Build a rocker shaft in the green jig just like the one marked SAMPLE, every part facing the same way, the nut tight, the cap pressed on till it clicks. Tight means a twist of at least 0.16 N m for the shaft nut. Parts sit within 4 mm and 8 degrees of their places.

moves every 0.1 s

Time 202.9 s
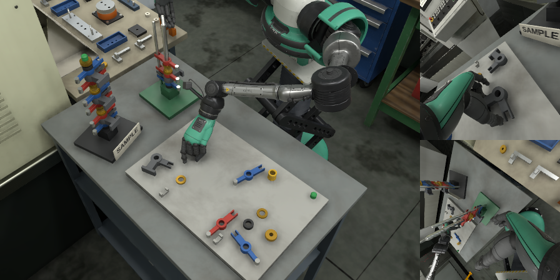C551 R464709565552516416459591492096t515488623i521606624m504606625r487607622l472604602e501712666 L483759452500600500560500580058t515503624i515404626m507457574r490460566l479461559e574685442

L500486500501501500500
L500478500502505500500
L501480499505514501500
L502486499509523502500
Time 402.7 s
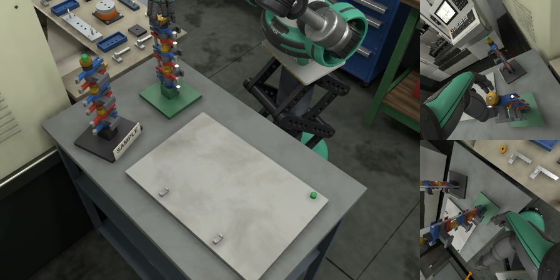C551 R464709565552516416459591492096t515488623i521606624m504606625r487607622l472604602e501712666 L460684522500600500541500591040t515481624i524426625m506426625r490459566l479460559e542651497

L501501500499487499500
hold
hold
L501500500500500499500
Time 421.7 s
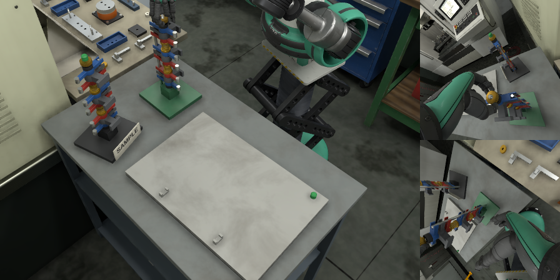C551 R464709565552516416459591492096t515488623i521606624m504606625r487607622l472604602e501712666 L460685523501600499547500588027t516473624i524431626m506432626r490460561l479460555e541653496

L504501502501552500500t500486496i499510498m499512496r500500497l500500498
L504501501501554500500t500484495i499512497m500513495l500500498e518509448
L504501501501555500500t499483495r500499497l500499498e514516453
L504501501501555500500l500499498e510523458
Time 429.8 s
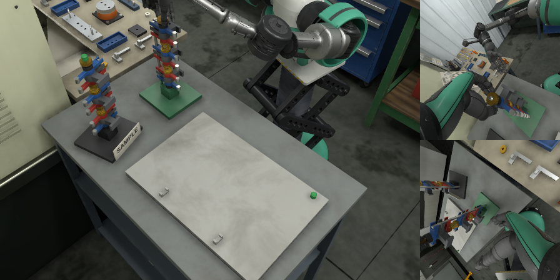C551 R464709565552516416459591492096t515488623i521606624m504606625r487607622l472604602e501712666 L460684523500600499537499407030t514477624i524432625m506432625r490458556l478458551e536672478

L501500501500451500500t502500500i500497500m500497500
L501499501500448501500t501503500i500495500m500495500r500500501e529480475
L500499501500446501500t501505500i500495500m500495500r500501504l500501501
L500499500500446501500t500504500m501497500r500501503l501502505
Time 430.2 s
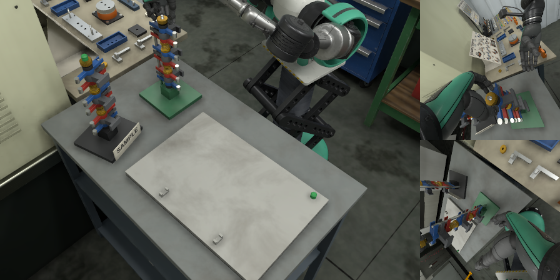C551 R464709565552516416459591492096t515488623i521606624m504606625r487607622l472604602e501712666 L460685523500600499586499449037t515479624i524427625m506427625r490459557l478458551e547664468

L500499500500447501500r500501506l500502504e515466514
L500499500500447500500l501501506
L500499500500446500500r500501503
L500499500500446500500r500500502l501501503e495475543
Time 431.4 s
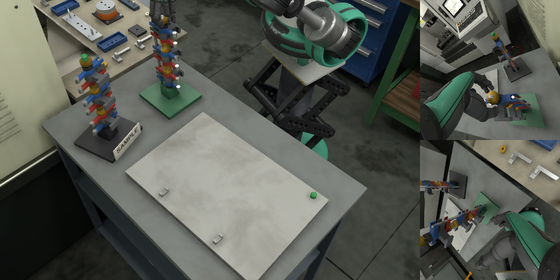C551 R464709565552516416459591492096t515488623i521606624m504606625r487607622l472604602e501712666 L460684523500600499537501593041t515481624i524426625m507426625r490460566l479461559e540653500

hold
Lt500497500i500503500m500502500
L500500500t500495500i500505500m500505500
Lt500495500i500505500
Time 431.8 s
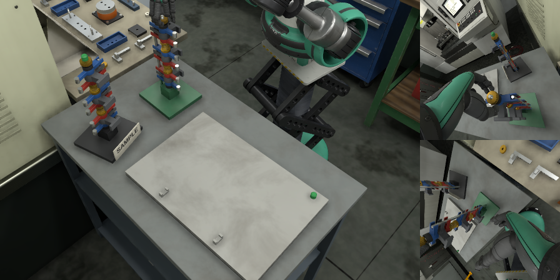C551 R464709565552516416459591492096t515488623i521606624m504606625r487607622l472604602e501712666 L460684523501600499537501593034t515478624i524429625m507429625r490460566l479461559e540653501

Lt500495500i500505500m500505500
Lt500496500i500501500m500505500
Lt500496500m500505500
Lt500496499i499503499m500501499
Lt501489497i499507498m500504498r500500498l500500498
Lt501486496i499509498m499506497r500500497
Lt501487497l501500497
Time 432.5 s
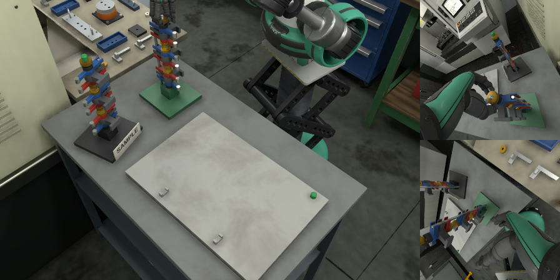C551 R464709565552516416459591492096t515488623i521606624m504606625r487607622l472604602e501712666 L460685523501600499537501593027t515473624i524431625m506432625r490460564l479461557e540653500

Lt501487497m500507498r500500497
L501500502i499509498m500507498r500500497l501499498
L502500503500503500500t501486496r500500497l500500498
L503500504501521500500r500500497l500500498
L504500503501541499500t501484496i498510498m500508498r500500497l500500498
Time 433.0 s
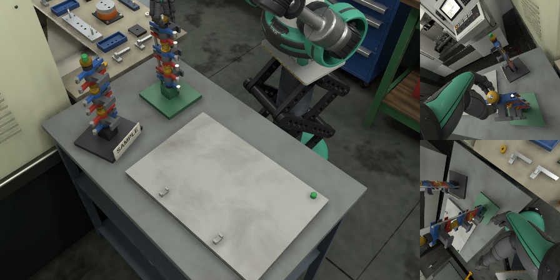C551 R464709565552516416459591492096t515488623i521606624m504606625r487607622l472604602e501712666 L460685523501600499547501589026t515473624i524431625m506432625r491460560l479460555e541652497

L505500502501552500500t501483495i498512497m500510497l500499498
L505500502501555500500i498513497r500499498l500499498
L504501501501555500500l500499498e515517451
L504501501500555500500e511521459
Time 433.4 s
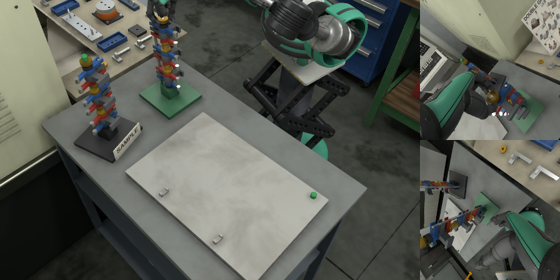C551 R464709564552516416459591492096t515488623i521606624m504606625r487607622l472604602e501712666 L461685523500600499595500533026t515472624i524430626m506431625r491460558l479459552e548656476

L504501500501554500500r499499499l500499499
L503501500501554500500
L502501500501555500500
L501500500501555500500r500498499
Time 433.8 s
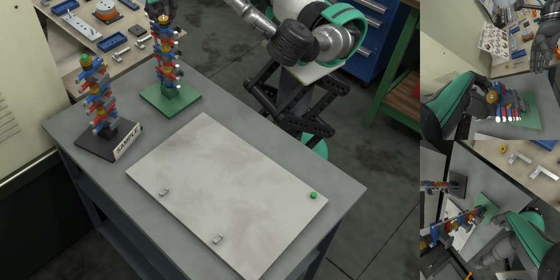C551 R464709564552516416459591492096t515488623i521606624m504606625r487607622l472604602e501712666 L461684522499600499591500458025t517472624i524430626m505432625r490459557l478458551e547668466

L501500500501555499500e478524512
L501500501501554500500t496484495m501507497
L502500502501550500500
L503500503500545500500t496484495i499515496m501503499
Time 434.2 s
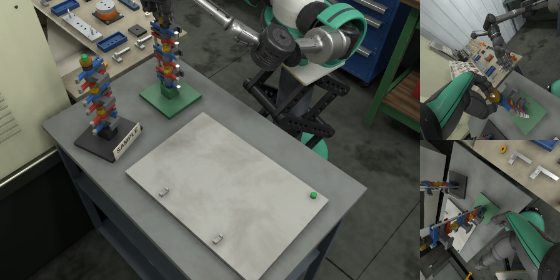C551 R463709564552516416459591492096t515488623i521606624m504606625r487607622l472604602e501712666 L460685521499600500539501408023t515471624i523430626m506437623r490457556l478458551e537675474

L503499503500537500500e482489545
L504499503500522500500t502486496i499515496m500501500
Lt505485496i499515496m500502500
hold
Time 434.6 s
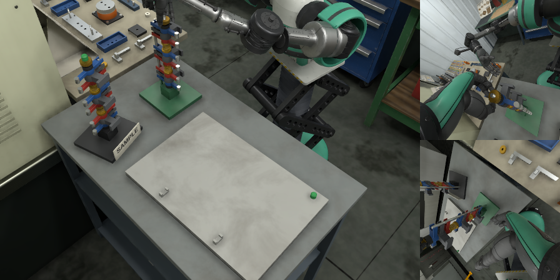C551 R463709565552516416459591492096t515488623i521606624m504606625r487607622l472604602e501712666 L459685522499600501507501400020t511470623i524431625m506439623r490457556l478458551e532672486

Lt506483495m500501500
hold
L505498502t504491498i499508498
L504498505t500499500i500501500m501500500
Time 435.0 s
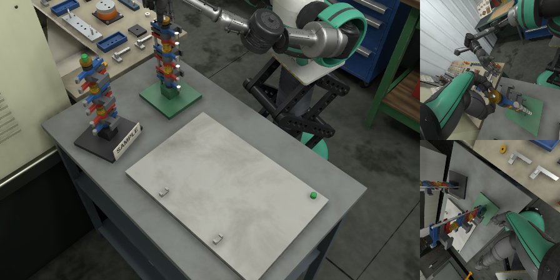C551 R463709565552516416459591492096t515488623i521606624m504606625r487607622l472604602e501712666 L460685522499600501507501400021t510471623i524432625m506439624r490457556l478458551e532672486

L504498506500493499500t500501500i500499500m500499500
L503498505500477499500t501500500i500498500m500498500e515501469
L503499502500463500500t503499500i500496500m500498500
L503499501500454500500t504499500i500496500m500497500
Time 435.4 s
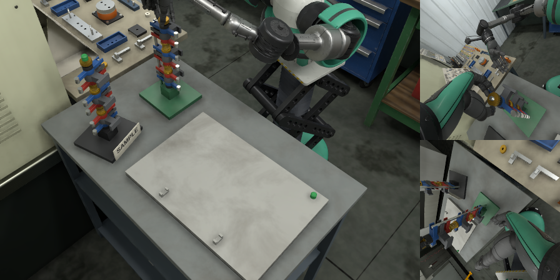C551 R464709565552516416459591492096t515488623i521606624m504606625r487607622l472604602e501712666 L460685522500600500535500406028t507476624i524430625m506437624r490457556l478458551e537672476

L502499502500449500500t506504500i500494500m500491501r500501502l500501501
L501499503500446501500t508504500i500497500m500490501r500502506l500501503e527477480
L500499502500446501500t508504500i500499500m500491501r500501505l501503504
L500499500500446501500t504502501m500496501r500501503l501502505e520466505
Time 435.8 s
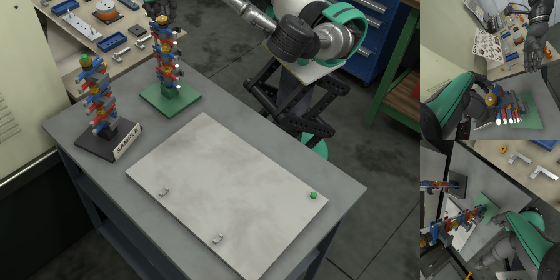C551 R464709565552516416459591492096t515488623i521606624m504606625r487607622l472604602e501712666 L460685523500600499593500464041t516481624i524425625m506425625r490459561l479461555e548664467

L500500499500446500500t500500501m500500501r500500502l500500503
L500499499500446500500m500501500r500500502l500500503
L500499500499446500500r500500502l500500503e498472538
L500499500498446500500r500500502l500500502
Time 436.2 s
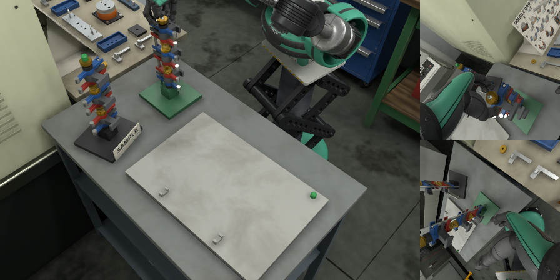C551 R464709565552516416459591492096t515488623i521606624m504606625r487607622l472604602e501712666 L460685523501600500592499540040t515481625i524426625m506426625r490459563l478461559e550652478

L500498500498446500500r500500502
L500499500499446500500l501500501e476503548
L500499500499449500500r500501501e470517544
L501501500499466499500r500501501
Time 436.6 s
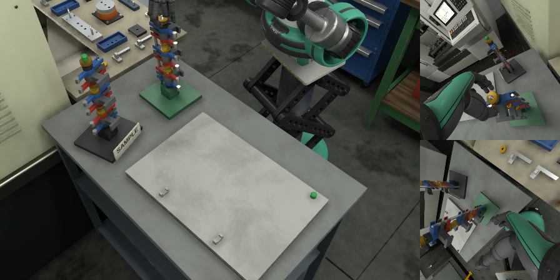C551 R464709565552516416459591492096t515488623i521606624m504606625r487607622l472604602e501712666 L460684523500600500542500591040t515480625i524426625m506426625r490459565l479461560e541652496

L501501500499485499500
hold
hold
hold
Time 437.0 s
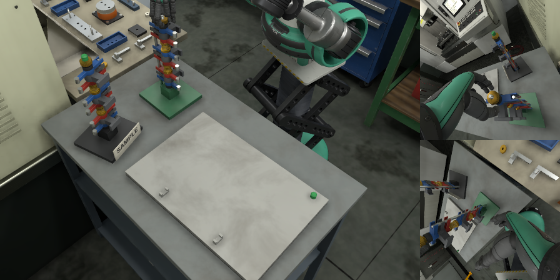C551 R464709565552516416459591492096t515488623i521606624m504606625r487607622l472604602e501712666 L461684522501600499536500593040t515481625i524426625m506426625r490460566l479461560e539654500

L500500501
Lt500494500i500505500m500505500
hold
Lt500494500i500505500m500505500
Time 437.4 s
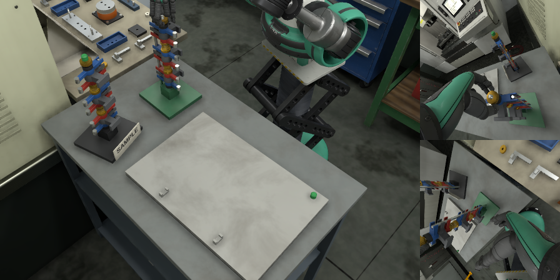C551 R464709565552516416459591492096t515488623i521606624m504606625r487607622l472604602e501712666 L460685523501600499536500593031t515475625i524429626m506430625r490460566l479461560e539654500

Lt500494500i500501500m500505500
Lt500494500m500505500
Lt500496498i499503499m500502499
Lt501489497i499507499m500505498r500500498l500500498
Lt501486495i499509498m500507497r500500497l500500497
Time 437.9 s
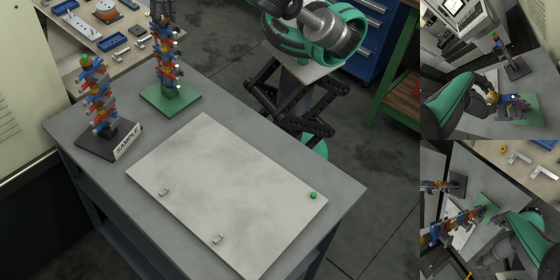C551 R464709565552516416459591492096t515488623i521606624m504606625r487607622l472604602e501712666 L460685523501600499536500593027t515473624i524430626m506431625r490460565l479461559e539654500

Lt501486496
Lr500500497l501500497
Lt501486496i499508498r500500497
L501500502i499509498l501499498
L502500503500510500500t501485496m500507497r500500497l500500498
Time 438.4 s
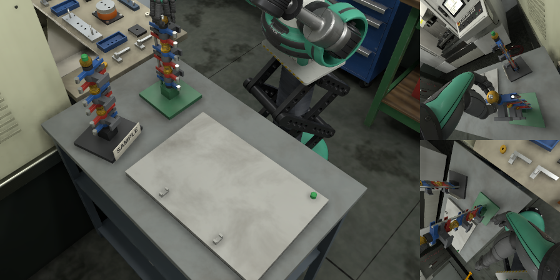C551 R464709565552516416459591492096t515488623i521606624m504606625r487607622l472604602e501712666 L460685523501600499536500593026t515472624i524431625m506432625r490460561l479461555e539654500

L503500504501530500500l500500498
L504500503501547500500t501483495i498511497m500509497r500499497l500500498
L504500502501554500500t499482495i498513497m500510497l500499498
L504500501501555500500t496483495e517512450
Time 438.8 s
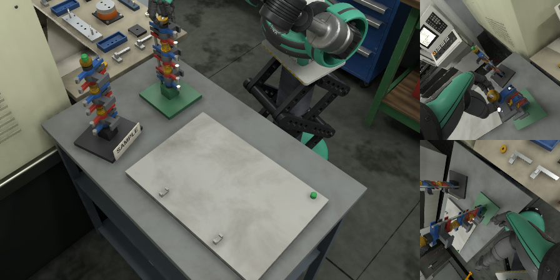C551 R464709564552516416459591492096t515488623i521606624m504606625r487607622l472604602e501712666 L461685523501600499580500560025t519470624i524428626m505433625r491459558l479460553e545654483

L502500502501555500500t496484495i499516497m501508498r499499499l500499499e514519455
L501500504501556500500i499517496m501505498l500499499
L501500505501556500500
L502500506501556501500m501500500r500498499l500499499e495530481
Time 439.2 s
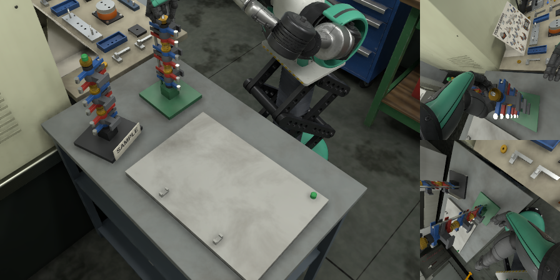C551 R464709564552516416459591493096t515488623i521606624m504606625r487607622l472604602e501712666 L461685520500600499599499488018t513466623i524427626m506439623r490459557l478459551e548664467

L502499506501556500500e489528493
L503499506501556500500t504491497i499515496m500498501e483526504
L503499505501556500500i499515496m500499500
L504499504501553500500i499516496
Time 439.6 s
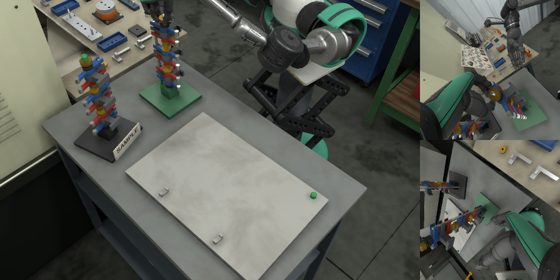C551 R463709564552516416459591492096t515488623i521606624m504606625r487607622l472604602e501712666 L460685520499600499563500422018t513466623i523427626m506438623r490457556l478458551e541674469

L504499505501548500500t504489497i500517496
L504499504501543500500t504486496i500519495m500502500
L505499504500531499500m500502500e485490540
L505499503500516499500
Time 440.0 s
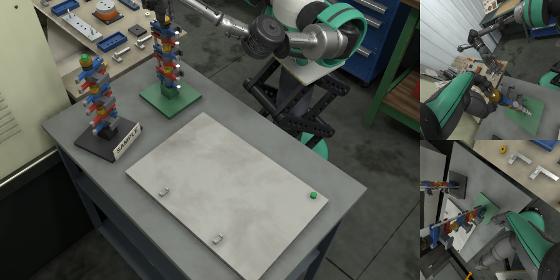C551 R463709565552516416459591492096t515488623i521606624m504606625r487607622l472604602e501712666 L459685521499600501511501401021t516470624i524429626m505439623r490457556l478458551e533674484

Lt501482494i498516496m501499500
hold
Lt500482494i499515496
L505499504t500491498i500508499m500501500
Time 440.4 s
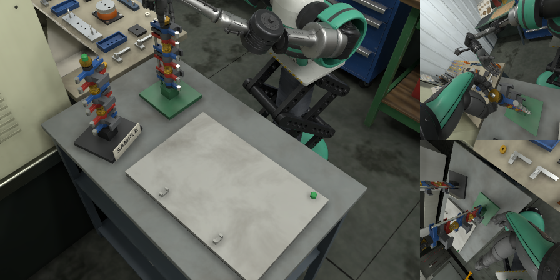C551 R463709564552516416459591492096t515488623i521606624m504606625r487607622l472604602e501712666 L460685521499600501508501400023t516471624i523429626m506436624r490457556l478458551e532673486

L504499507t501500500i501500500m499502500
L504499508500491500500t501501500i500499500m499501500
L503499506500474500500t503500500i500497500m500500499e516502463
L502500502500460500500t504498499i500496500m500498499e524499454
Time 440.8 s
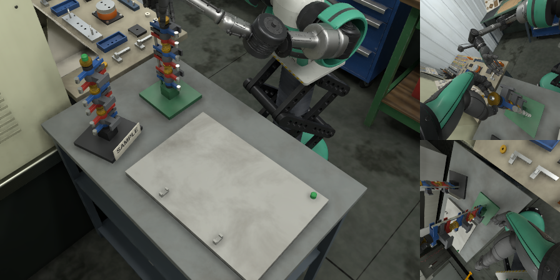C551 R464709565552516416459591492096t515488623i521606624m504606625r487607622l472604602e501712666 L460685523499600500524500403030t513478625i523429626m505437624r490457556l478458551e535673480

L502500502500453500500t504498499i500496500m500497500
L502500502500448500500t502502500i500495500m501492501r500501502l500501501e529484470
L501499501500446500500t501504500i500498500m501491501r500502506l501502505
L500499500500446501500t500504500i500501500m501492501r500501504l500502504
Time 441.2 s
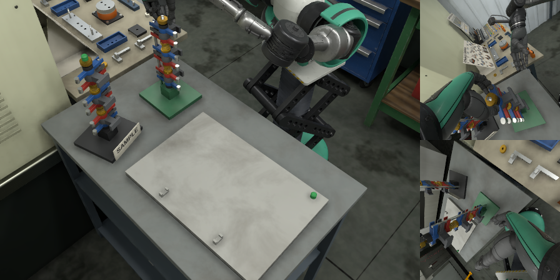C551 R464709565552516416459591492096t515488623i521606624m504606625r487607622l472604602e501712666 L461685523500600499582499442039t516479625i523424626m506428625r490458558l478459552e546667467

L500499500500447501500t499502500m500497501r500503504l500500504
L500499500500447501500t499500500r500502504l500501504e510467519
L500499500500446500500m500501500l501501504
L500499500499446500500e497471540
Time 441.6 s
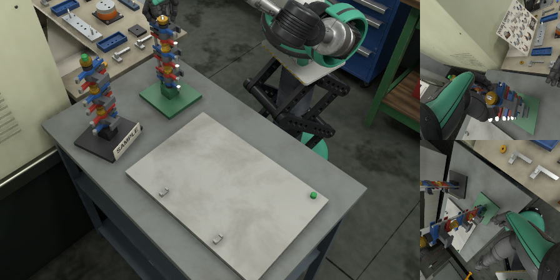C551 R464709565552516416459591492096t515488623i521606624m504606625r487607622l472604602e501712666 L461685523500600500599500515041t515481624i523426626m506425626r490461564l478461558e550655474

L499499500499446500500r500499502
L499499500499446500500l500500501
L500500500499446499500e474507548
L501500500499451499500
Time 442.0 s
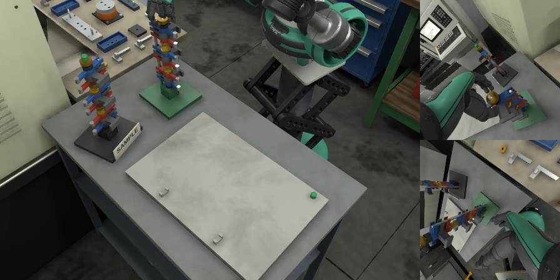C551 R464709565552516416459591492096t515488623i521606624m504606625r487607622l472604602e501712666 L460684523500600500560500580041t515481624i523426626m506425625r490460566l479461560e544650493

L501501501499470499500
L501500501499489499500
hold
L502500499500500500500
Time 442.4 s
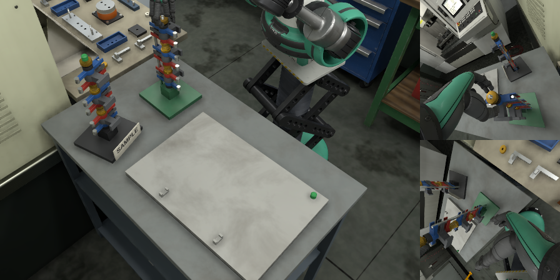C551 R464709565552516416459591492096t515488623i521606624m504606625r487607622l472604602e501712666 L460684523501600499537500593041t515481624i523426626m506425625r490460566l478461560e540653500

hold
hold
Lt500496500i500504500m500503500
Lt500495500i500506500m500505500
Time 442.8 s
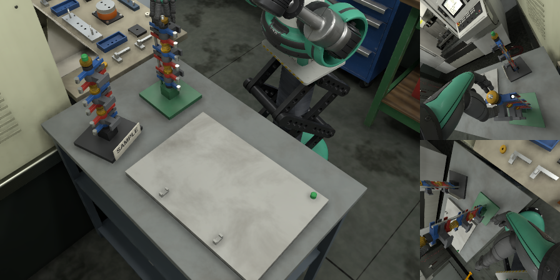C551 R464709565552516416459591492096t515488623i521606624m504606625r487607622l472604602e501712666 L461685523501600499537500593039t515480624i523427626m506426625r490460566l478461560e540653500

Lt500495500i500506500m500505500
Lt500495500i500501500m500505500
Lt500496500m500505500
Lt500496500m500501500
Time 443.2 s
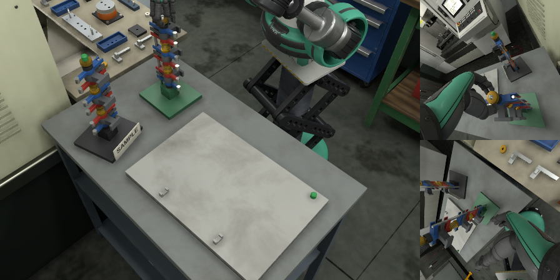C551 R464709565552516416459591492096t515488623i521606624m504606625r487607622l472604602e501712666 L461685523501600499537500593029t515474625i524429626m506431626r490460566l478461560e540653500

Lt500495499i500506499m500503499
Lt501486496i499511498m500508497r500500498l501499498
Lt502477492i498515496m500513495r500500497
Lt502480494i498513497m500511496l501500497
Lt501484495i499510497m500508497r500500497l500500497
Lr500500497
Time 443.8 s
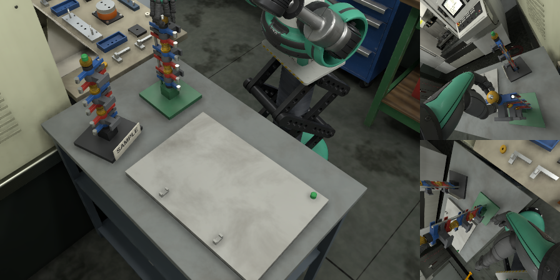C551 R464709565552516416459591492096t515488623i521606624m504606625r487607622l472604602e501712666 L461685523501600499537500593026t515473624i524431626m507432625r490460562l479460556e540653500

Lr500500497l500500498
Lr500500497l500499498
hold
L501500503r500499497l500499498
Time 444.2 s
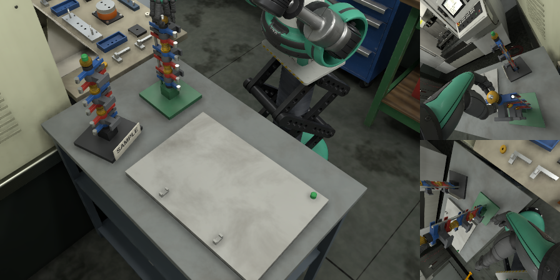C551 R464709565552516416459591492096t515488623i521606624m504606625r487607622l472604602e501712666 L460685523501600499537500593026t515473624i524431625m507432625r490460559l479459554e540653500

L502500504
L503500506t502483495i498511497m499509497l500499498
L503500506t502481494i498513497m499511496r499499499
L503500506t502479493i498515496m499512495
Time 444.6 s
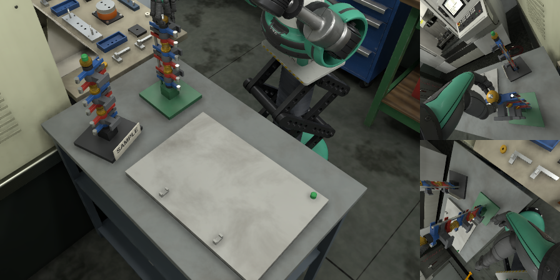C551 R464709564552516416459591492096t515488623i521606624m504606625r487607622l472604602e501712666 L461685523501600499536501593026t515471624i525430626m506432625r490459557l478458552e540653501

Lt503479493m500513495r499498499
Li497516496
hold
L502500504501503499500
L502500503501516499500
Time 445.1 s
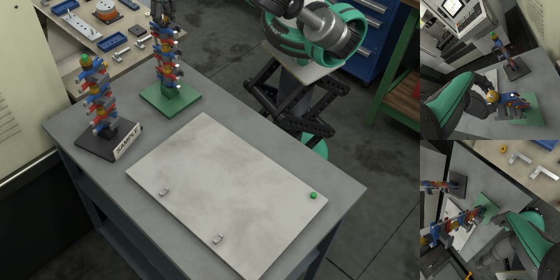C551 R464709564552516416459591492096t515488623i521606624m504606625r487607622l472604602e501712666 L461685524501600499540500592025t516471624i524430626m506432625r490457556l478458551e540653500

L502500502500526500500
L502500503500520500500
Lt497479493i498517495m500511496
hold
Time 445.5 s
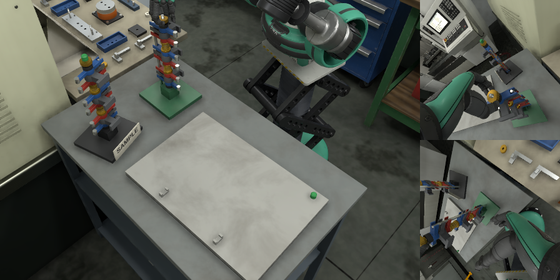C551 R464709564552516416459591492096t515488623i521606624m504606625r487607622l472604602e501712666 L461685523501600499558501581025t521471624i523429626m506433625r490457556l478458551e542652493

L501500505
L501500504501502500500t495480493
L500500503
L499500502t494480493
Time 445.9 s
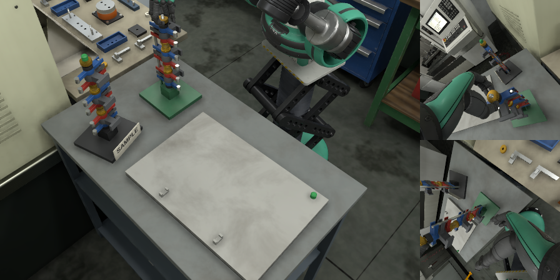C551 R464709564552516416459591492096t515488623i521606624m504606625r487607622l472604602e501712666 L461685523501600499559500581025t520471624i523429626m505433625r490457556l478458551e542652492

L497500500500501500500
L497500498
L498500497t497482494i499513497m501509497
Lt499479493m501510496
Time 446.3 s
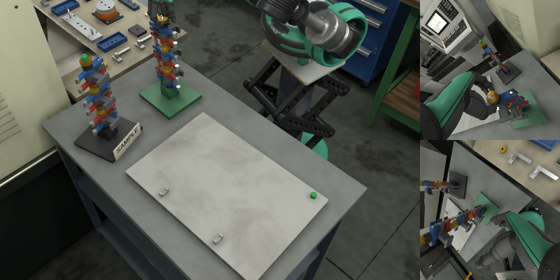C551 R464709565552516416459591492096t515488623i521606624m504606625r487607622l472604602e501712666 L460685522501600499559500581025t513473624i524432625m506433625r490457556l478458551e542652492

L500500500t500484496i499509498m500507498l500500499
L501500502
Lt502484496
L501500501
Lt503483495i498510498m500508497
Lt503480494i498511497m500510496
